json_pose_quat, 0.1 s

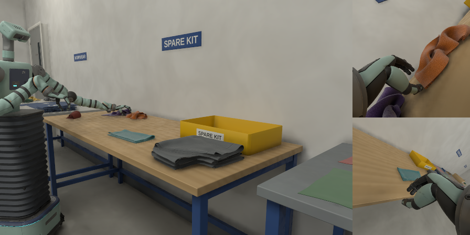R 465 -151 162, 17 20 -96, 98 -2 17, 21, tips 12 22 104, 17 56 105, 4 56 105. L 637 588 28, 65 14 -75, -73 -17 -67, 39, tips 13 -14 104, 18 -66 105, 3 -66 105. Base. Camera 1229 -1585 349, -8 98 -16, 100 8 0
{"right": {"position": [0.465, -0.151, 0.162], "rotation": [0.011, -0.701, -0.700, -0.135], "gripper": 0.021, "thumb": [0.012, 0.022, 0.104], "index": [0.017, 0.056, 0.105], "middle": [0.004, 0.056, 0.105]}, "left": {"position": [0.637, 0.588, 0.028], "rotation": [0.277, -0.730, 0.584, -0.224], "gripper": 0.039, "thumb": [0.013, -0.014, 0.104], "index": [0.018, -0.066, 0.105], "middle": [0.003, -0.066, 0.105]}, "base": [0.000, 0.000, 0.000]}

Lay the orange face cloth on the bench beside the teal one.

{"right": {"gripper": 0.022, "index": [0.017, 0.057, 0.105]}, "left": {"position": [0.645, 0.587, 0.025], "rotation": [0.278, -0.731, 0.583, -0.223], "gripper": 0.046, "thumb": [0.012, -0.007, 0.105]}}
